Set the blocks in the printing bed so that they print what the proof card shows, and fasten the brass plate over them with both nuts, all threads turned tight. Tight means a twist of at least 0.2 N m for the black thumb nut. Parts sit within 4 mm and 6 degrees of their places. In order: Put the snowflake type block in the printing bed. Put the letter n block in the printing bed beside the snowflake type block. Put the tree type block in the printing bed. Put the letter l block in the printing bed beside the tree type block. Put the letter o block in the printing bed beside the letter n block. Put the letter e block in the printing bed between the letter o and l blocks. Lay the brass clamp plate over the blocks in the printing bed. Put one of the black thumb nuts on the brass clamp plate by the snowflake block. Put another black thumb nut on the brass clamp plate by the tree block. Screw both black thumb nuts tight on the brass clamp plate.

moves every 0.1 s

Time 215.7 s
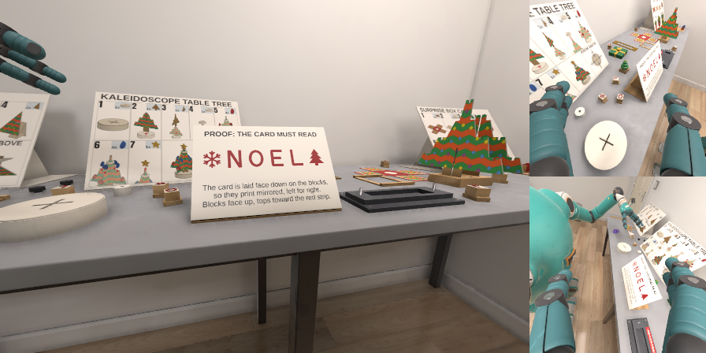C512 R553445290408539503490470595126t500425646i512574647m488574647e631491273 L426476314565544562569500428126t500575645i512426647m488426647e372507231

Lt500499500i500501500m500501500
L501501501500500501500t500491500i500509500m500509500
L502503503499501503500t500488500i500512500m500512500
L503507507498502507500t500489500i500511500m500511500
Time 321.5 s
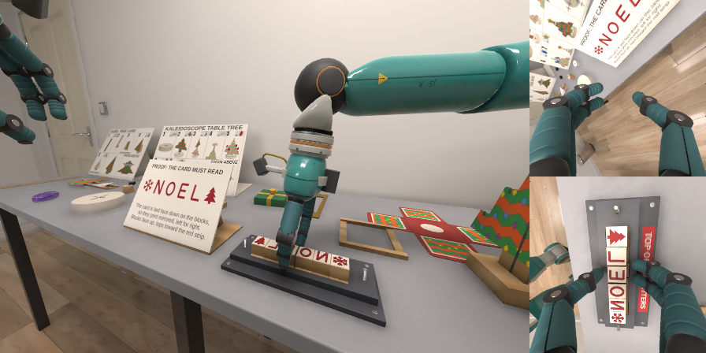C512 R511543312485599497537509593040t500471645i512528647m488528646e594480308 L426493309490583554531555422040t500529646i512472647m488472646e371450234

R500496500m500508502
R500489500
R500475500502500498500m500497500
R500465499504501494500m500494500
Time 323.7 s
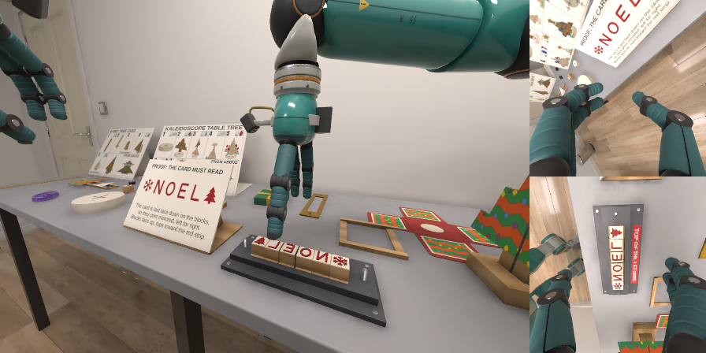C512 R511524312500600500538500593126t500425646i512573647m488573647e586469312 L426493309490583554531555422040t500529646i512472647m488472646e371450234

R504495507505505502500i500488500m500488500
R508491515511511506500t500510499i500489499m500490499
R512487523517516509500t500507499i500489499m500490499
R515484529519520512500t500506500i500489500m500489500
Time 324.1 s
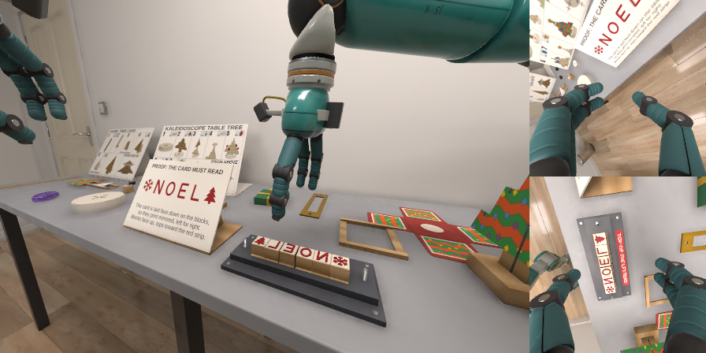C512 R514520319493598516552490585103t500439646i512558646m488559647e593467309 L426493309490583554531555422040t500529646i512472647m488472646e371450234

R516483534519523514500t500506500i500487500m500488500
R517484537518524516500t500506500i500487497m500488499
R519486540515525517500t500507499i500488493m500488495e527496482
R520490544510526516500t500508500i500487487m500488490
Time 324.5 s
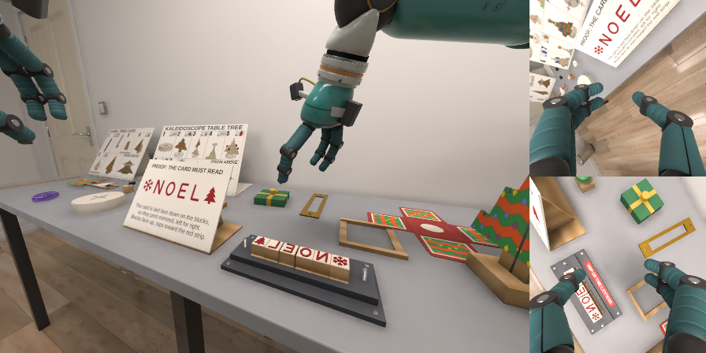C512 R521513336483588545581486557080t500446646i512542644m488544645e605465302 L426493309490583554531555422040t500529646i512472647m488472646e371450234

R520494547506527515500t500509499i500495493m500494493
R520501547500527514500t500509496i500496493m500496493
R520508548493527512500t500510493i500498497m500496494
R519517546487526509500t500510489i500498497
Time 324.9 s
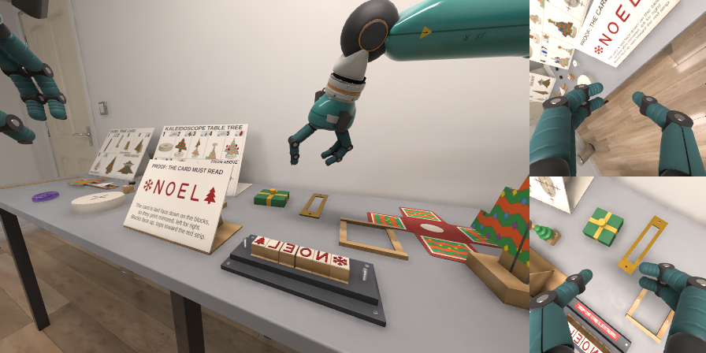C512 R529513354485584553597502524063t500456644i512535635m488536637e608467300 L426493309490583554531555422040t500529646i512472647m488472646e371450234

R517523543483524507500t500505493
R515528539481522505500t500503494
R514530536480520503500t500502496
R512529531481517501500t500501501i500498499m500498499
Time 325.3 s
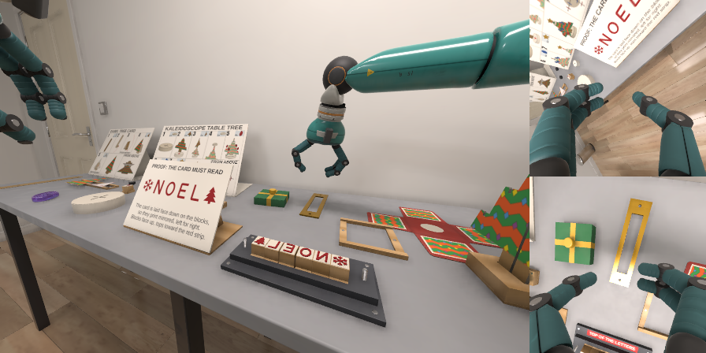C512 R536524372492594533598513487052t500464634i512533633m488533633e597473307 L426493309490583554531555422040t500529646i512472647m488472646e371450234

R509526525483514499500t500498503i500500499m500501500
R508524521485513498500t500501499i500501500m500501500
R507520518487511498500i500501500m500501500
R506515514490508498500
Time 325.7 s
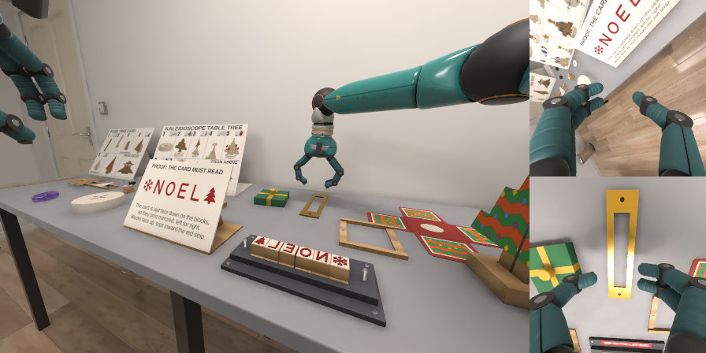C512 R540535381498600508593505464052t500464634i512533632m488533633e578477314 L426493309490583554531555422040t500529646i512472647m488472646e371450234

R504509509495505498500
R502504504498503499500
hold
R501501501
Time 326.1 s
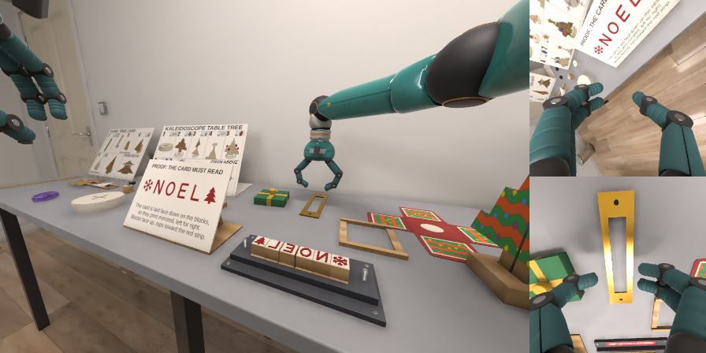C512 R541539384500600500590500457051t500466632i512533632m488533632e570478315 L426493309490583554531555422040t500529646i512472647m488472646e371450234

hold
hold
hold
R500501500500500499500
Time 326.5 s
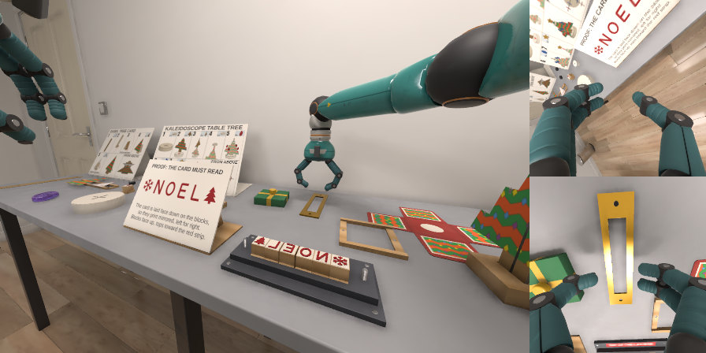C512 R542539384500600500590500457051t500466632i512533632m488533632e570478315 L426493309490583554531555422040t500529646i512472647m488472646e371450234

R500507499499500498500
R500514499498500497500
R500522499498500497500
R500527500499499498500
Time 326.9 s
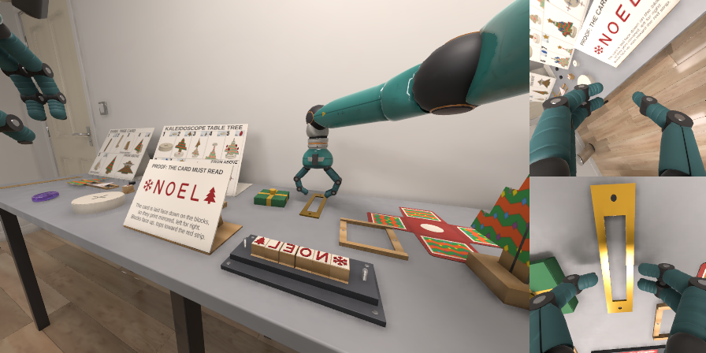C512 R542545384503600498590496457051t500466632i512533632m488533632e565480315 L426493309490583554531555422040t500529646i512472647m488472646e371450234

R500522500
R500513500500500499500
R500506500
R500504500
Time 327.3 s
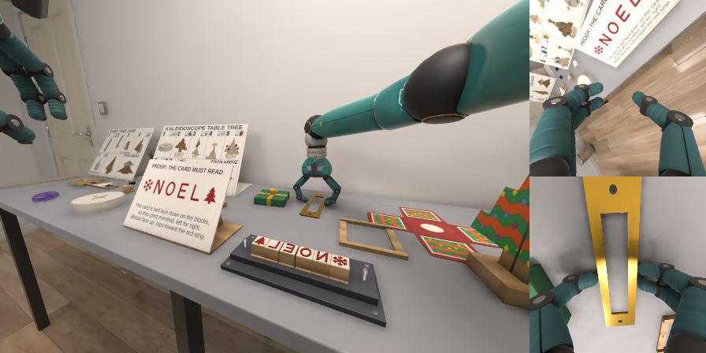C512 R542551384505600498590495458050t500466632i512533632m488533632e562483315 L426493309490583554531555422040t500529646i512472647m488472646e371450234

R500503500
hold
Rt500499500
Rt500503498i500496498m500496498
Rt500504498i500495498m500495498
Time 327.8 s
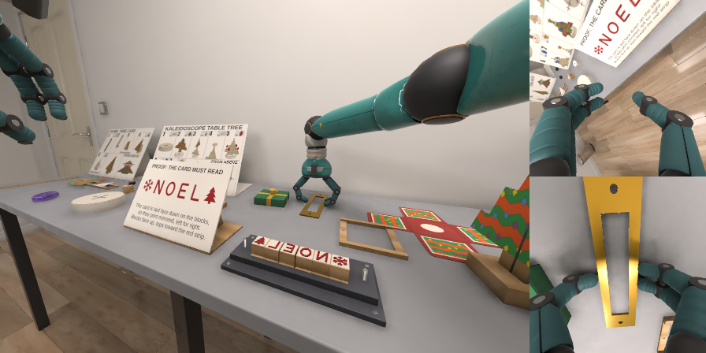C512 R542552384505600498591495458048t500467630i512532631m488532632e562483315 L426493309490583554531555422040t500529646i512472647m488472646e371450234

Rt500504499i500495499
Rt500498501i500495500m500499500
Rt500502500i500497499m500497499
Rt500502500i500498499
Rt500504499i500498499m500497499
Rt500503499
R500500500i500497499
R500499500
Rt500503499m500496499
R500498500t500505499i500495499m500494499
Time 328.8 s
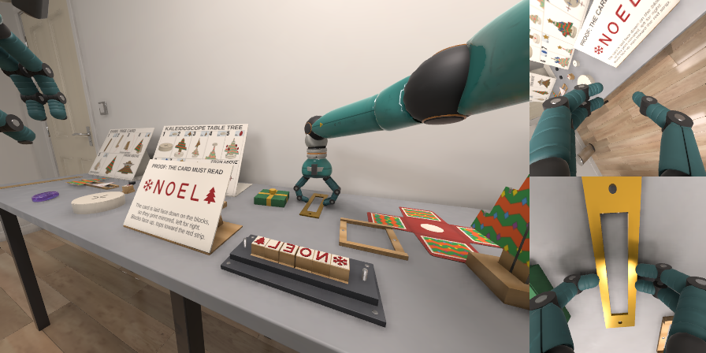C512 R542552384505600498591495458045t500468630i512530631m488530631e562483315 L426493309490583554531555422040t500529646i512472647m488472646e371450234

hold
R500498500t500506498i500494498m500494498
R500498500
Rt500508497i500494498m500493498
hold
Rt500509496i500493497
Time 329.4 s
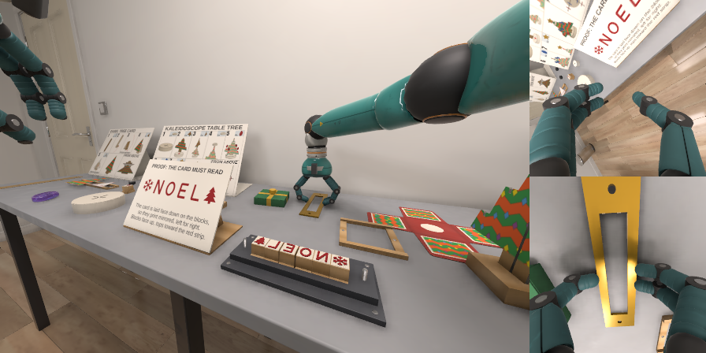C512 R542551384505600498591495458044t500468630i512529631m488529631e563483315 L426493309490583554531555422040t500529646i512472647m488472646e371450234

hold
R500498500t500510496i500492497m500492497
R500496500
R500493500t500511496i500491497m500491497
R500488500
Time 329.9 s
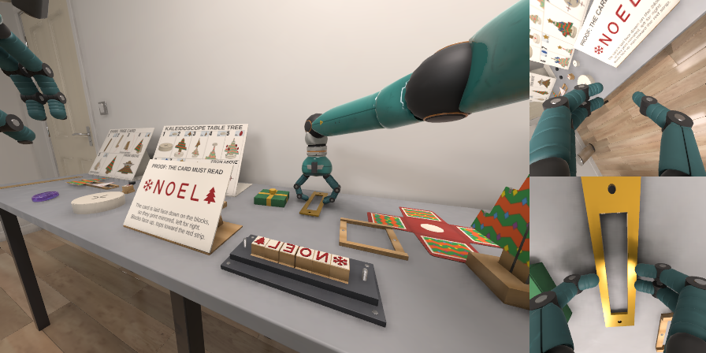C512 R542550384505600498591494458044t500468630i512529631m488529631e563482315 L426493309490583554531555422040t500529646i512472647m488472646e371450234

R499481499t500512495i500490496m500490496
R498475497500498501500
R497472492500495501500t500514494i500489496m500489496
R495473484500490501500
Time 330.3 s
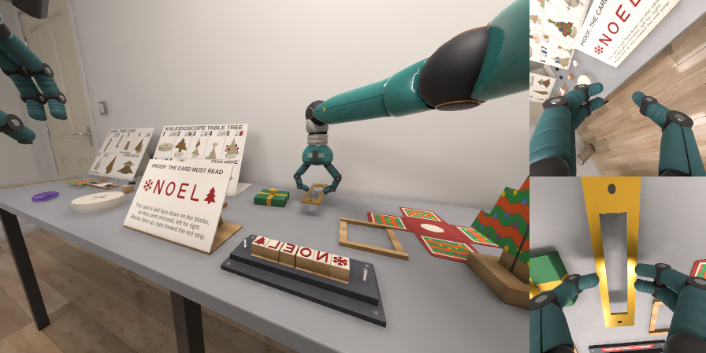C512 R541542383504600498591495460044t500468630i512529631m488529631e569478315 L426493309490583554531555422040t500529646i512472647m488472646e371450234

R492474477500486501500
R490476473500484502500t500515493i500488495m500488495
R489478472500483502500
R489480471500482502500
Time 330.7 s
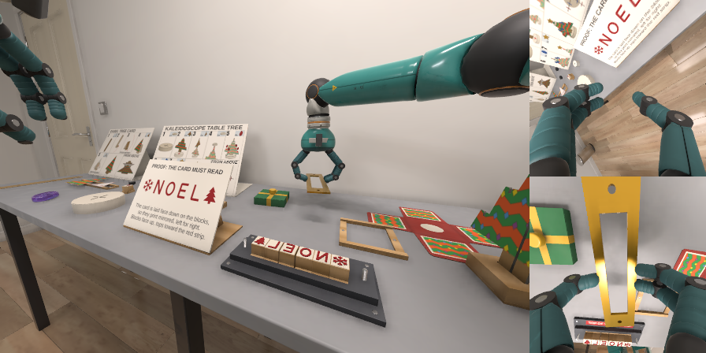C512 R537530372502600500599498483044t500468630i512529631m488529631e582474313 L426493309490583554531555422040t500529646i512472647m488472646e371450234

R488482470499481502500
R488485469499480501500
R488488468500480501500
R487491468500480501500
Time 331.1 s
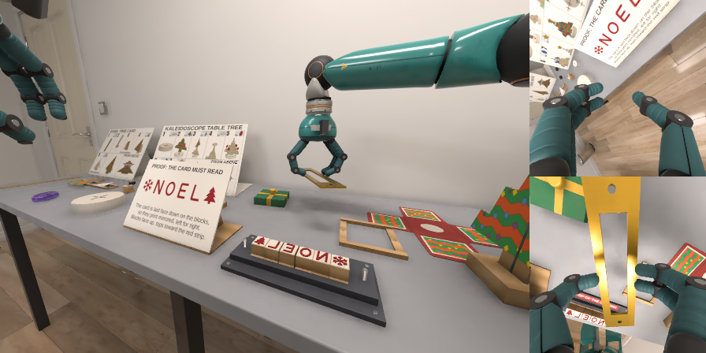C512 R532523358501600500599499513044t500468630i512529631m488529631e589472311 L426493309490583554531555422040t500529646i512472647m488472646e371450234

R487494467500480500500
R487498467499480500500
R487501467499479500500
R487504468500479500500
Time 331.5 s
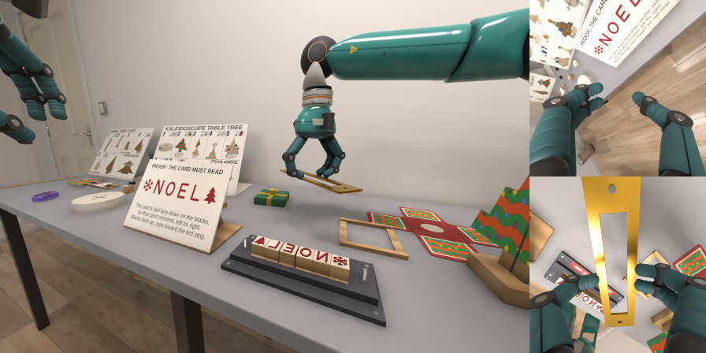C512 R527522346500600500592500539044t500468630i512529631m488529631e592471309 L426493309490583554531555422040t500529646i512472647m488472646e371450234

R487506468500480500500
R487510468500480499500
R487513468500480499500
R488515469500481499500
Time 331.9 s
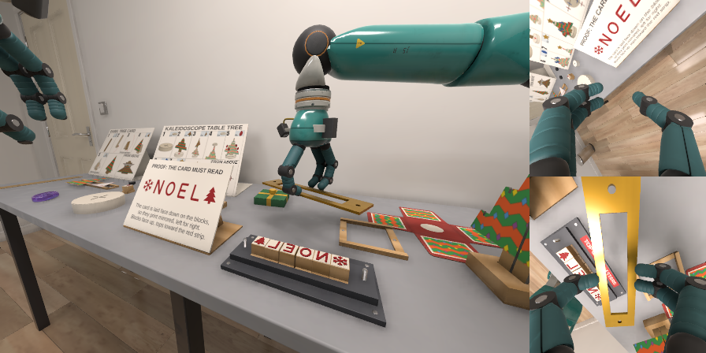C512 R521526330501600501573498568044t500468630i512529631m488529631e592474309 L426493309490583554531555422040t500529646i512472647m488472646e371450234

R489516471500482499500
R489518472500482499500
R489518473500483500500e493507502
R491516478501486500500
